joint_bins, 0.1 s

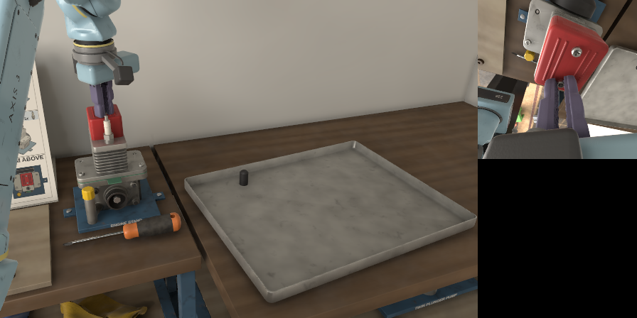R joints 34 29 19 89 -31 75 -67, 554 -190 207, 0 0 -100, 55 -83 0, 8. Torso joints 480. Base. Camera -201 -146 507, 81 -33 -48, -36 -93 3

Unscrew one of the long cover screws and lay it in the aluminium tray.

134 129 136 129 123 128 90 0 128 128 128 128
